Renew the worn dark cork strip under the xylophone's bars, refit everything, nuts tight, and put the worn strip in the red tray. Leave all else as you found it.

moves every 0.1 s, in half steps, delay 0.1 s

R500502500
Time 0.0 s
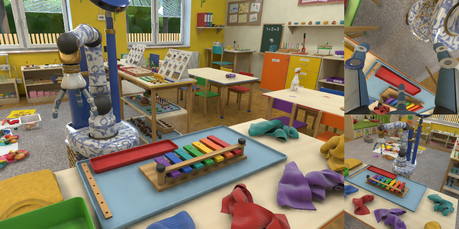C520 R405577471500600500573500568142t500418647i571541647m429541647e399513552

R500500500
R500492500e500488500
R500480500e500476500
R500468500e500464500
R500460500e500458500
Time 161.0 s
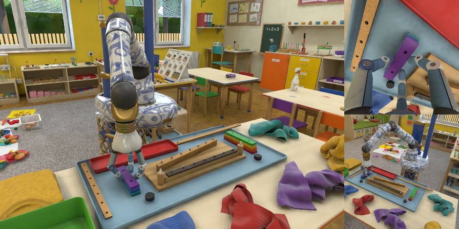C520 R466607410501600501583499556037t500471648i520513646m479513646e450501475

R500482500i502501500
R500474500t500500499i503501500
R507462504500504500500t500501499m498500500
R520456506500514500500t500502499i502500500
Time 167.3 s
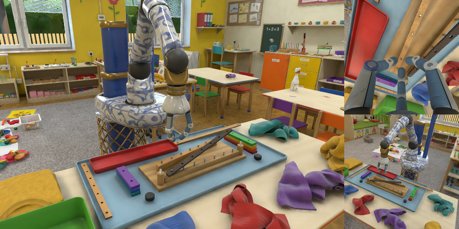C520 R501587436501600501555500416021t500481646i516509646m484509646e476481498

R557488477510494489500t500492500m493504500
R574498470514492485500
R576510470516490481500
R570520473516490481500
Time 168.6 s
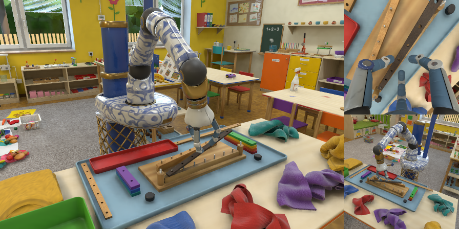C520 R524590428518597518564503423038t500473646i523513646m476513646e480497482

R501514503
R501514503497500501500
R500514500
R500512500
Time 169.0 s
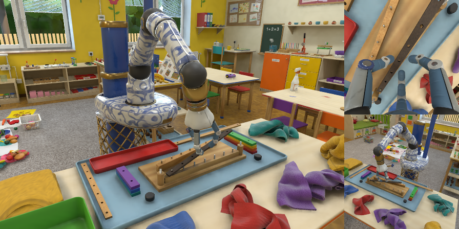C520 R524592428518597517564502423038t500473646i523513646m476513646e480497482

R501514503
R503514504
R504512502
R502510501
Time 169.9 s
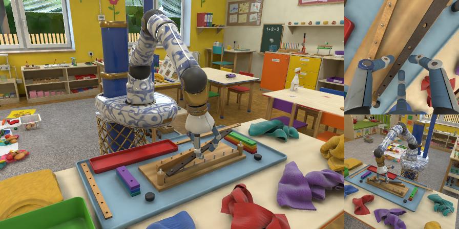C520 R524596429518597517564502423036t500474646i522513646m477513646e481498482

Ri497498500
Rt500505500i496498500m504498500
Rm504498500
Rt500501500i499500500m501500500
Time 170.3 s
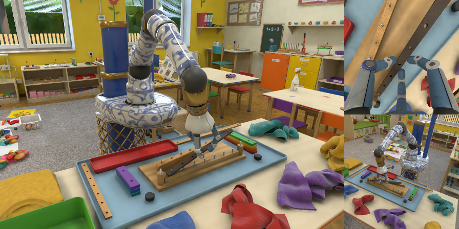C520 R524596429518597517564502423027t500479647i519511647m482511647e481498482

Rt500503498i496497498m503498498
Rt500506497i493495496m506495496
hold
Rt500506498i495496498m506496498
Rt500507498i497496499m504497499
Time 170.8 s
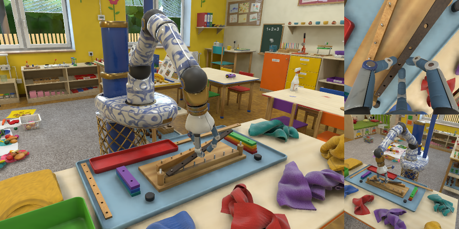C520 R524596429518597517564502423022t500480646i515510644m485510645e481498482

Ri498496499
Rt500507497m501496499
R501504503497500501500
R503506504495498504500
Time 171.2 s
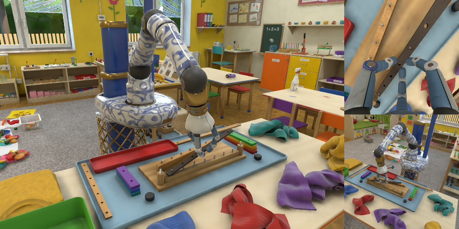C520 R524596429517597517564502423021t500480646i515510645m486510645e481498482

R504508502494498508500
R504510502491500509500
R503510504491500509500i499495499m501495499
R503510504492500507500
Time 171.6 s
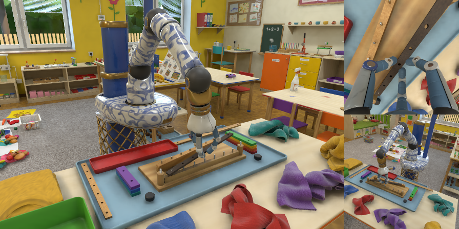C520 R525597429512599511564501423021t500480646i514510645m485510645e484497484

R504510502492500507500
R504508502493500510500
R503508504493500510500
R502510501492500507500
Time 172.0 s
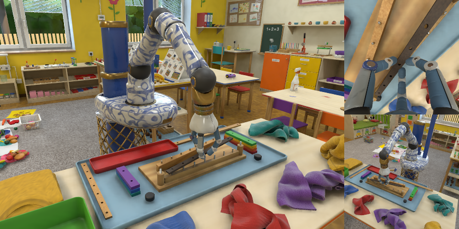C520 R525599429505600506564501423021t500480646i514510645m485510645e487496486

R502510501492500507500i500494499
R501510503491500509500
R501508503
hold
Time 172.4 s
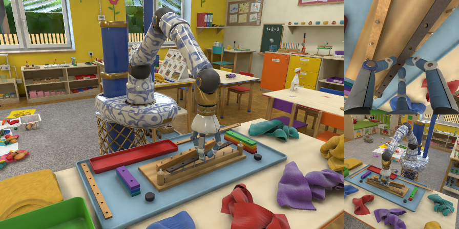C520 R525601430500600500564500423021t500480646i515509645m486509645e490496488

R500502500499500502500
Ri500495499m500495499
hold
R498500499
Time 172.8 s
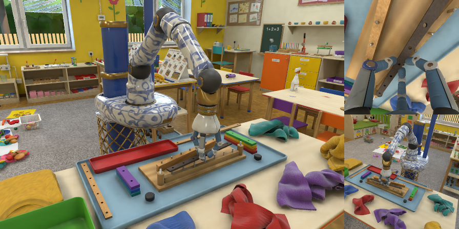C520 R525601430500600500564500423021t500479646i515509645m485509645e491496489

R498494499
R500488500
R500484500
R492476503
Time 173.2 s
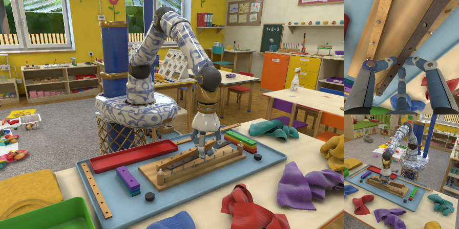C520 R525598430500600500564500423021t500479646i515509645m485509645e490495489

R479464505500502500500
R452462514
R419470526500504500500
R393482533500506500500
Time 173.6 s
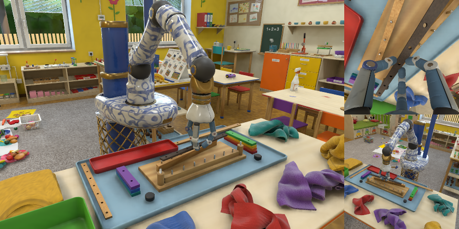C520 R515591433500600499563499422021t500479646i515509645m485509645e484487495

R382494536502508501500
R380500537502508501500
R377502538502508501500
R377508538502508501500
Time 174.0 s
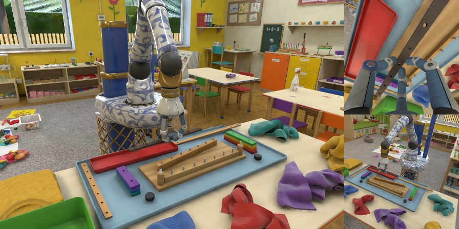C520 R490590440500600499558499419021t500479646i515509645m485509645e472478502

R377518538502508501500
R399536531502508501500
R426558522502506501500
R455566513501504503500
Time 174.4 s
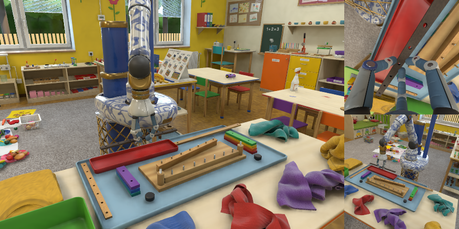C520 R468597447501600500554500416021t500479646i515509645m485509645e464476502

R478558507501504503500
R495536502
R500516500
hold
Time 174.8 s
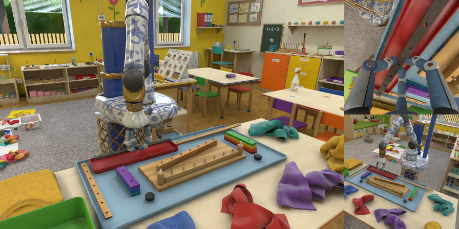C520 R465605448500600500552500415021t500479646i515509645m485509645e464479497

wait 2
R498504499
R498508499
R498512499
R498514499
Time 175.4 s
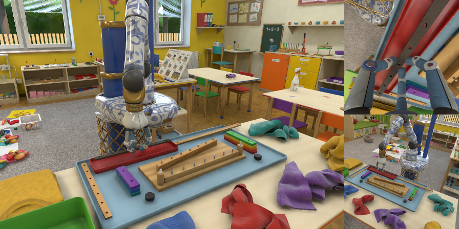C520 R465606448500600500552500415021t500479646i515509645m485509645e464480496

R498514499
R500514500
R500514500
R500514500
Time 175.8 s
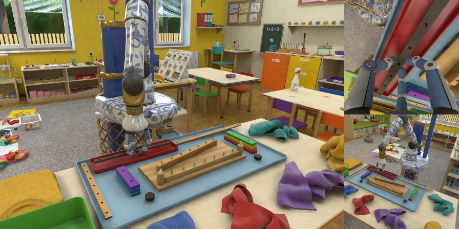C520 R465608448500600500552501415021t500479646i515509645m485509645e464481495

R500514500
R500514500
R499514502
R500512500
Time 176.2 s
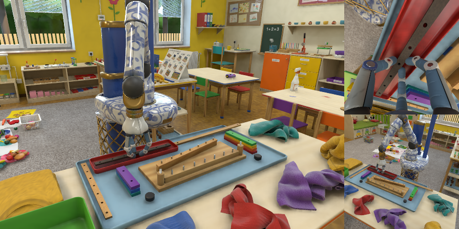C520 R465611448500600500552500415021t500479646i515509645m485509645e464483493

R500510500
R500502500
hold
hold
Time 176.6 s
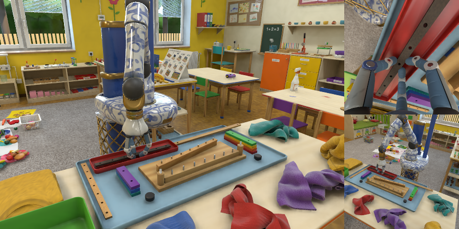C520 R465611448499600501552501415021t500479646i515509645m485509645e464483493

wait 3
Rt500505498i500497499m500497499
Rt500501500i500499500m500499500
Rt500499500i501500500m499500500
Rt500498500i502501500m498501500
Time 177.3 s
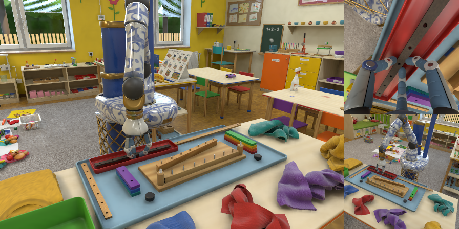C520 R465611448500600500552500415022t500479647i515510645m485510645e464483493

Rt500498500
Rt500498500i503501500m497501500
Rt500497500i503501500m497501500
Rt500496500
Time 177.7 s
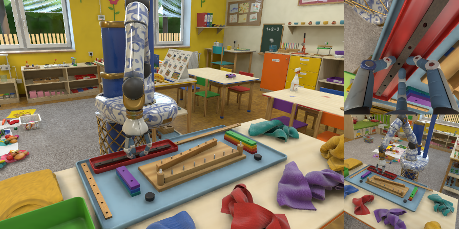C520 R465611448500600500552500415028t500476646i518511645m483511645e464483493

hold
hold
hold
R500500500
R500498500
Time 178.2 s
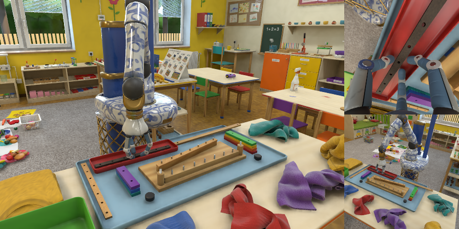C520 R465611448500600500552500415032t500473646i519511645m481511645e464483493

R500496500t500501500i501501501m498501501
R500492500i502501501m497501501
R500484500i503501501m497501501
R500476500500498500500
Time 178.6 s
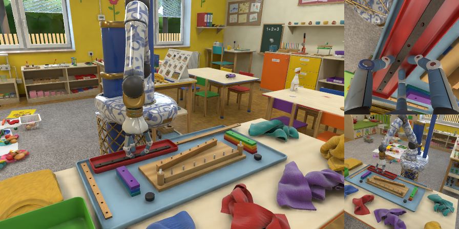C520 R465609448500600500552500415034t500474646i521512646m479512646e464481494

R499464497500492500500i502501500
R495452488500482500500m499501500
R483440467500462500500
R470442444500442500500
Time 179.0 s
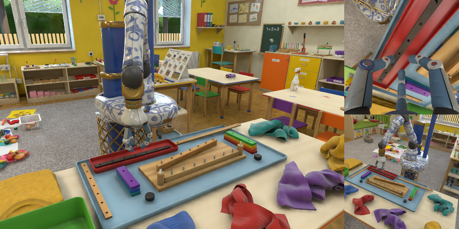C520 R463599445500600500564500423036t500474646i523513646m478513646e461478500

R457460422500426500500
R447480406500418500500
R445494397500414500500
R443506397500412500500
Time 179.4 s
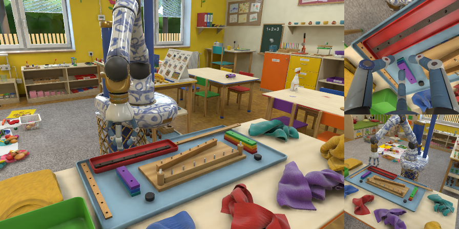C520 R453592426500600500596500472036t500474646i523513646m478513646e453483491

R446522400500412500500
R452538410500416500500
R466558435497424501500
R480566460497436501500
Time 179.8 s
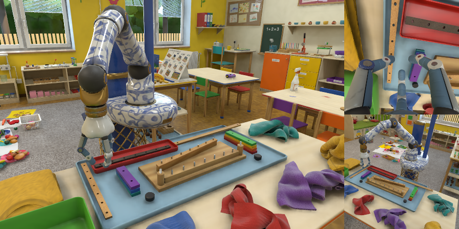C520 R443599407500600501595500532036t500474646i523513646m478513646e443499478

R491558482497456501500
R498542495498474499500
R500522500498488499500
hold
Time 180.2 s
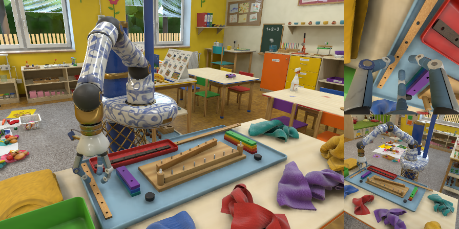C520 R442608405500600501585500553036t500474646i523513646m478513646e440505474

hold
hold
R502506501
R502510501
R502514501
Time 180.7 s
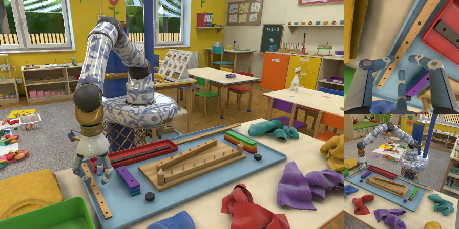C520 R442608405500600500585500553036t500474646i523513646m478513646e441505474

R501514503
R501514503
R502514501
R504512502
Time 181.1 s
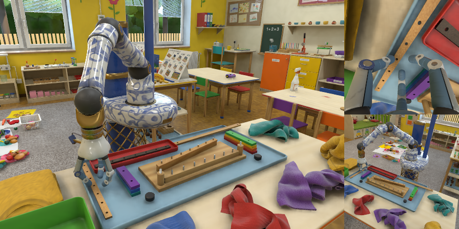C520 R442611405500600500585500553036t500474646i523513646m478513646e441506473

R507508504
R508504506
R508504506
R507504504
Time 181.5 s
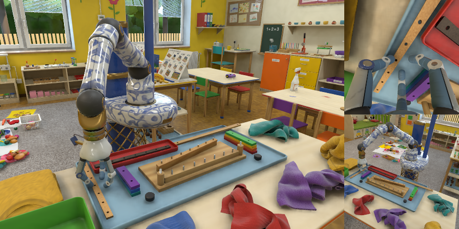C520 R443611406500600500585500553037t500474646i523513646m478513646e441505474

R504502502
R498500499
R493502496t500500501
R493504496
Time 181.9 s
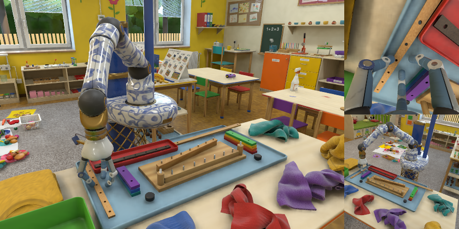C520 R444611406500600500585500553036t500474646i523513646m478513646e441505474

R496508498
R498508499
Rt500500499
R500504500
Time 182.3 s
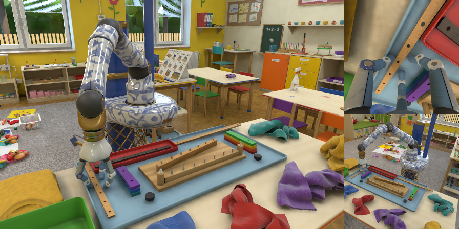C520 R443612406500600500585500553036t500475646i523513646m478513646e441506473

hold
Rt500499500
Ri500500501m499500501
R498504499
R496504498
R500502500
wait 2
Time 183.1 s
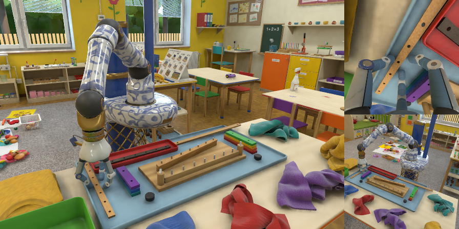C520 R443612406500600500585500553036t500474646i522513647m478513647e441506473

R500504500
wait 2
Ri498499500m501499500
Rt500504500i495497500m504497500
hold
Rt500504501i494497500m505497500
Rt500504500i494496499m505497500
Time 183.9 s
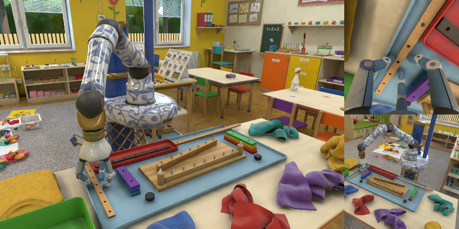C520 R443612406500600500585500553031t500477646i521512648m481511647e441506473

Rt500505500i493496499m505497500
R501504498t500500499i494496499m505497500
Rt500499500i494497500m505497500
Ri495497500m505496500
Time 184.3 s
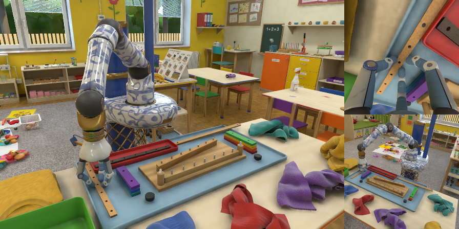C520 R443612405500600500585500553022t500479647i515509647m485509647e441506473

Ri495497499m506496499
Ri494496499m507496499
Rm507496499
Ri495497500m506496499
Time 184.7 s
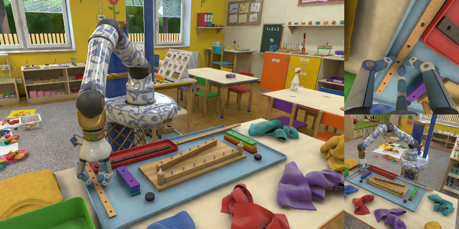C520 R443612405500600500585500553015t500477647i510506647m490507648e441506473

Ri495497500m506496499
Rt500503499i498498499m503497498
R499504502t500506498i495496496m507495496
Rt500508497i493495495m508494494
hold
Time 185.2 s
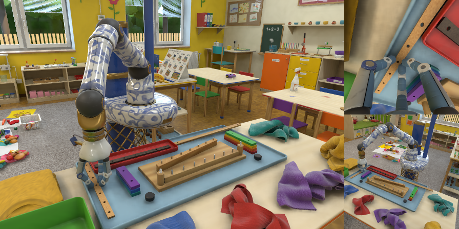C520 R443612406500600500585500553010t500477647i507504647m494504647e441506473

R500504500i494496496
hold
hold
R500500500
R500496500
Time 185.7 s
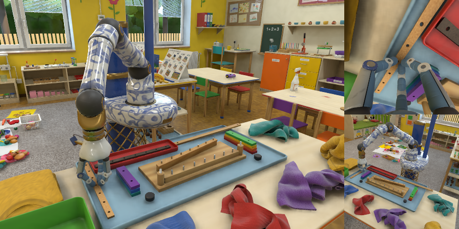C520 R443612406500600500585500553006t500481645i506503646m494503646e441506474

R500488500
R500478500
R503462499
R504448500500504500500
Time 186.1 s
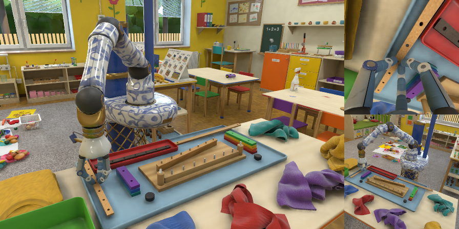C520 R443608406500600500585500553006t500481646i506503646m494503646e441503475

R514428503500516500500
R530416507500532500500
R562422514500544500500
R588442521500552500500
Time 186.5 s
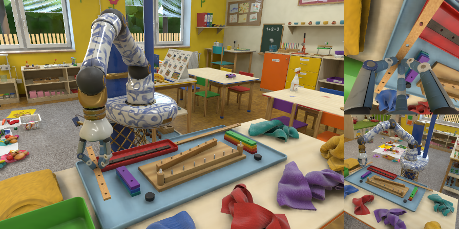C520 R447592407500600499592500539006t500481646i506503646m494503646e446494481

R606468525500558500500
R614490527501562498500
R619502527501564498500
R619502527500566500500
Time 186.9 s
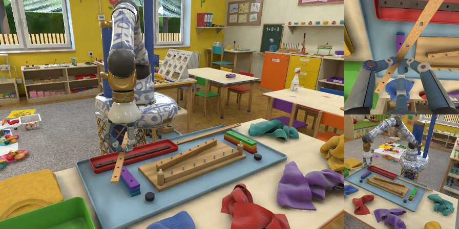C520 R470585412500600499600500496006t500481646i506503646m494503646e460489485

R619502527502566501500
R619502527501566498500
R619504527501564498500
R618504529500560500500
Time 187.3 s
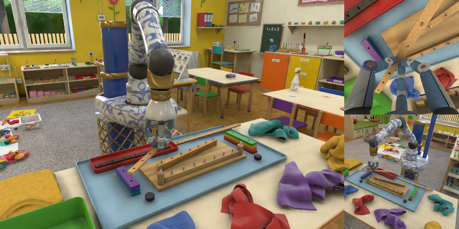C520 R496586418500600500586500450006t500481646i506503646m494503646e475489488

R616508528500554500500
R611512525499548497500
R593528521499536497500
R570544516500522500500
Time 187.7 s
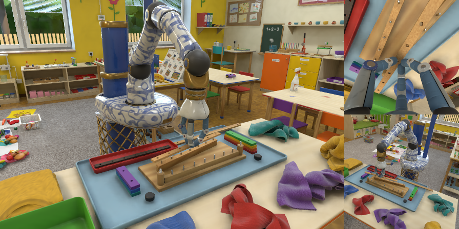C520 R520587424500600500561500421006t500481646i506503646m494503646e488493489

R540548509500510500500
R518540505
R504522502
hold
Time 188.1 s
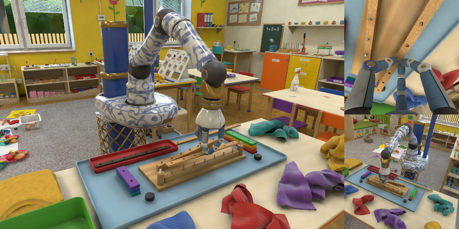C520 R528596426499600500556501417006t500481646i506503646m494503646e492497488

hold
hold
R500506500
R500510500500502500500
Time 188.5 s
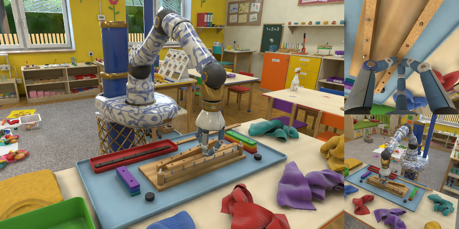C520 R528596426500600500556500417006t500481646i506503646m494503646e492497488

R500512500
R499512502
R499512502
R500512500
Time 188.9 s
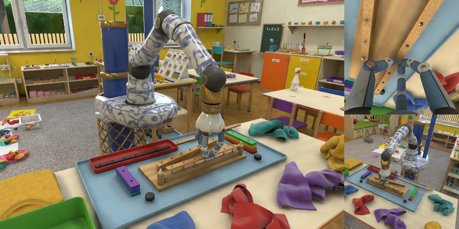C520 R528599426500600500555500417006t500481646i506503646m494503646e492498487

R501512498
R500512500
R500512500
R500514500
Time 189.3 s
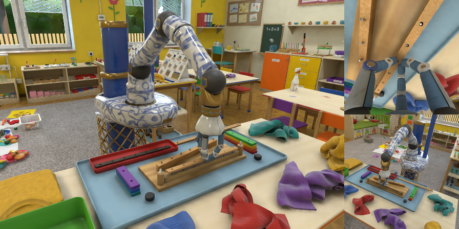C520 R528601426500600500555500417006t500481646i506503646m494503646e493499487

R498514499
R497512501
R500510500
R500508500
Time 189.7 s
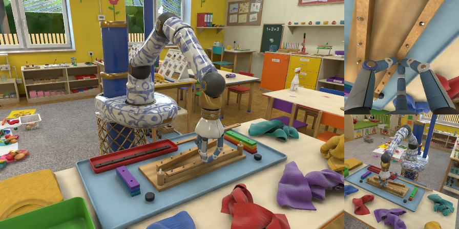C520 R528603426500600500555500417006t500481646i506503646m494503646e493500486

R500506500
R500502500
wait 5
Rt500503499i496498497m505498497
Rt500498500i504503500m496503500
Rt500493501i514509501m485509501
